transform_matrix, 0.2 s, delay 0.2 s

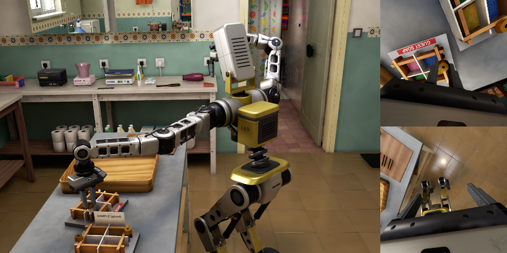R 356 -190 364, 0 0 -100, 0 -100 0, 110. L 62 782 99, 0 0 -100, -4 100 0, 23. Base. Camera -1089 1285 831, 71 -61 -35, -66 -75 -3
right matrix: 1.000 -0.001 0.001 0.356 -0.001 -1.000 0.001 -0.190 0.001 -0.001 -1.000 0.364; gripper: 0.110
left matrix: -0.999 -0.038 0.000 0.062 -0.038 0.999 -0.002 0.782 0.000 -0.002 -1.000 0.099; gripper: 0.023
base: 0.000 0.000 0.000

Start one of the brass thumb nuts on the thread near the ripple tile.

right matrix: 1.000 -0.001 0.000 0.356 -0.001 -1.000 0.000 -0.190 0.000 0.000 -1.000 0.364
left matrix: -0.999 -0.040 0.002 0.063 -0.040 0.999 0.004 0.783 -0.002 0.003 -1.000 0.092; gripper: 0.013
